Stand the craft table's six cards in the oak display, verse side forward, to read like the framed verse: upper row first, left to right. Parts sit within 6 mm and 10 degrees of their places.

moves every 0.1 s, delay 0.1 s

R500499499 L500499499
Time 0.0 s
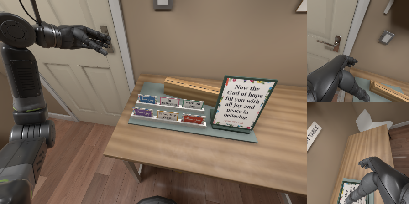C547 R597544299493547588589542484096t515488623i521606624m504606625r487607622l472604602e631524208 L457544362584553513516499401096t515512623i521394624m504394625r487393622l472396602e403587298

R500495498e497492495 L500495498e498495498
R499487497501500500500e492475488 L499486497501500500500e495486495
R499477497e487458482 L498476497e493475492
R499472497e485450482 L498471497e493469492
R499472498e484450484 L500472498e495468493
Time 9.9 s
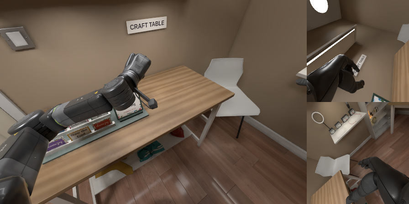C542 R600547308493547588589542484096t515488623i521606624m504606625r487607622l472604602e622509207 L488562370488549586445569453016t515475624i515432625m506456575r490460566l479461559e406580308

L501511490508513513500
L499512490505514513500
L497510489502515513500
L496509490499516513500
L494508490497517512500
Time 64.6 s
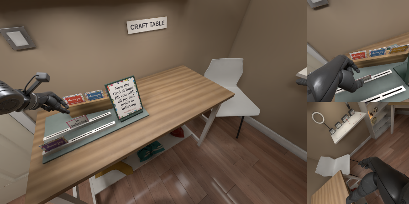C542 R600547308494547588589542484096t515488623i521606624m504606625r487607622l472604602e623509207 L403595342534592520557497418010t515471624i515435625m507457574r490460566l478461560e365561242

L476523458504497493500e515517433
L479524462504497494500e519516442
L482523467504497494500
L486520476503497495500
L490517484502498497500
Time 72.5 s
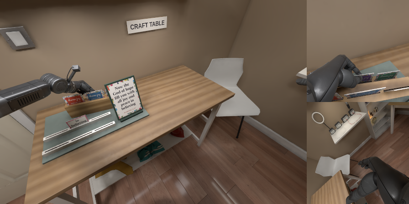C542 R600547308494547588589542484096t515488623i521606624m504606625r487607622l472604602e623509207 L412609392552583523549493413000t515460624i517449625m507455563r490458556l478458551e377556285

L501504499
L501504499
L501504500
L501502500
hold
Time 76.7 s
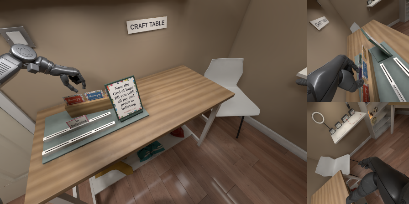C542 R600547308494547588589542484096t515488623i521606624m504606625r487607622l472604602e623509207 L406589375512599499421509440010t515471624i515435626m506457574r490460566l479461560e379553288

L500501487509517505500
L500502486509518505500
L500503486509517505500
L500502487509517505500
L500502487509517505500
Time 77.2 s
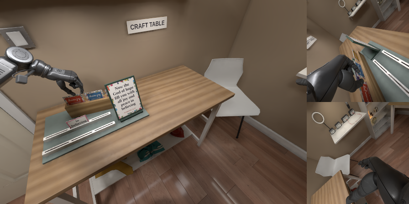C542 R600547308494547588589542484096t515488623i521606624m504606625r487607622l472604602e623509207 L406591369504599512406508468010t515471624i515435626m506457574r490460566l479461560e376554283

L500504487509517505500
L499505487509517505500
L499504487509517505500
L499504487509517505500
L500506486508518505500
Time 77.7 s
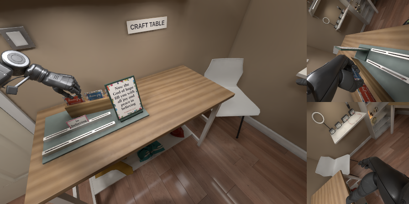C542 R600547308494547588589542484096t515488623i521606624m504606625r487607622l472604602e623509207 L405593363502597526400503495010t515471624i515435626m506457574r490460566l479461560e374555278

L499507486507518505500
L499507487506518504500
L499507488505518504500
L499508488504519504500
L499509489502519504500
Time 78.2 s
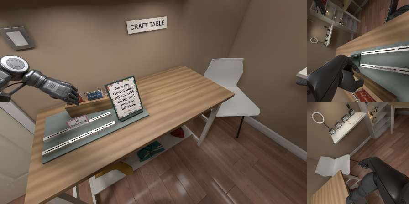C542 R600547308494547588589542484096t515488623i521606624m504606625r487607622l472604602e623509207 L404597356505592538405492530010t515471624i515435626m506457574r490460566l479461560e372556274

L499510489500519503500
L499510490498519502500
L499511491495519501500e506499513
L499511493492519500500
L499511495490518498500
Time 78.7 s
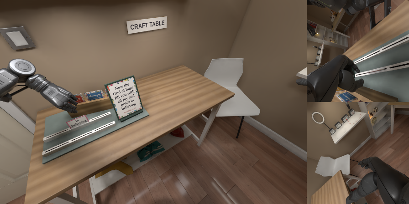C542 R600547308494547588589542484096t515488623i521606624m504606625r487607622l472604602e623508207 L403603351514594532421491560010t515471624i515435626m506457574r490460566l479461560e373556277

L499512496489516497500
L499512497488514497500
L500511499489511497500
L500509500491508497500
L500507500493506498500
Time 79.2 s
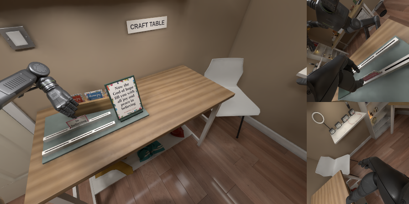C542 R600547308494547588589542484096t515488623i521606624m504606625r487607622l472604602e623509207 L403609348525596510438508578010t515471624i515435626m506457574r490460566l479461560e381558290

hold
L501500500
hold
hold
L501502499t500496500i501506500
L501506499
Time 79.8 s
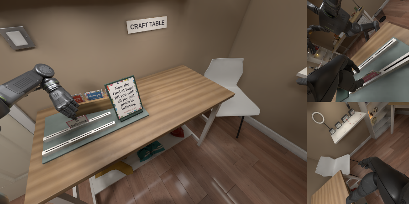C542 R600547308494547588589542484096t515488623i521606624m504606625r487607622l472604602e623509207 L403610348527596504441513580010t515471624i515435626m506457574r490460566l479461560e384559294

L501509499499500500500t500496500i501506500
L501509500t500496500i500506500
L501507500i500506500
L501505500t500497500i501506499
Lt500496500i501505499
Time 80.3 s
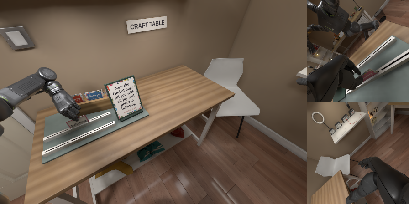C542 R600547308494547588589542484096t515488623i521606624m504606625r487607622l472604602e623509207 L403615348527596503441513580000t515465624i516445626m506457574r490460566l479461560e385561295

Lt500496500
Lt500496500i500502500
Lt500499500i500501500
L500495499t501496498i501505498m500500499r500500499l500500499
L500491499t501492497i502510496m500500497r500500497l500500497
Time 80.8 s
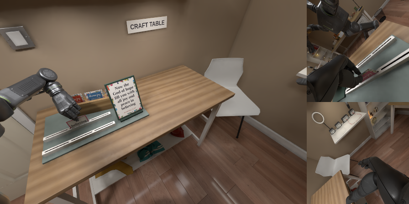C542 R600547308494547588589542484096t515488623i521606624m504606625r487607622l472604602e623509207 L403615348527596503441513580000t515462625i517448626m506457574r490460566l479461560e385561295

L500485500t501490496i502510496
L501483500m500500497r500500497l501500497
L501487500m500500497r500500497
Lm500500497l501500498
Lm500500497r500500497l500500498
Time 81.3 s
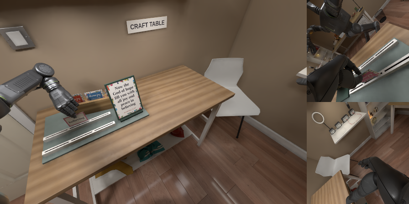C542 R600547308494547588589542484096t515488623i521606624m504606625r487607622l472604602e622509207 L403609348527596504441513580000t515461624i518449625m506457569r490460561l479460556e385559294

hold
Lm500500497r500499497l500500498
hold
L500498499501500500500m500500497l500499498
L500494499502498499500
L500489499504494498500m500499498r499499499
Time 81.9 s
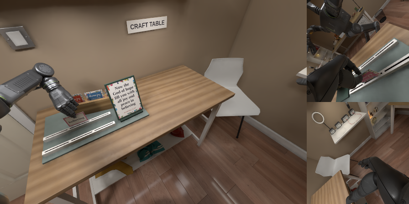C542 R600547308494547588589542484096t515488623i521606624m504606625r487607622l472604602e623509207 L403609348527596504441513580000t515461624i518449625m506457565r490459558l479460553e384559294

L499484498506491496500
L498481498508488494500m500498499r500499499l500499499
L498479499508485494500
L498480499507483494500
L498480500506482494500r499499499
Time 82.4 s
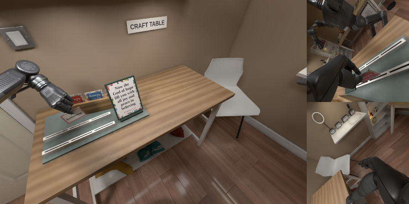C542 R600547308494547588589542484096t515488623i521606624m504606625r487607622l472604602e623509207 L402603348531594517431510572000t515461624i518449625m506455563r490458557l478459551e377558285

L498481501504482493500
L498482502502481494500
L498484502501480495500
L498485503500480496500
L498486503498481496500
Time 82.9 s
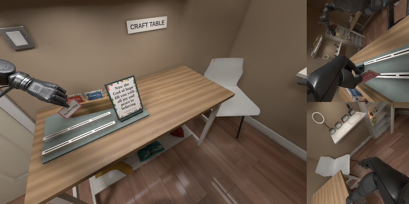C542 R600547308494547588589542484096t515488623i521606624m504606625r487607622l472604602e623509207 L401593350531588535411514544000t515461624i518449625m506455563r489458556l478458551e371556272

L499487504497481496500
L499487504497480497500
L498488504496480498500
L498489504496481498500
L499490505495481499500t502491497i501510496r500499500
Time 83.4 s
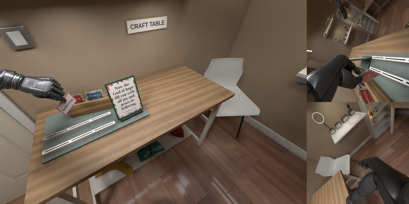C542 R600547308494547588589542484096t515488623i521606624m504606625r487607622l472604602e623509207 L399586352523589540403520510000t515461624i518449625m506455563r489458556l478458551e368555263

L498490505495480499500
L499490506495480500500
L498491506495480500500
L499491506495481500500
L499492506495481500500
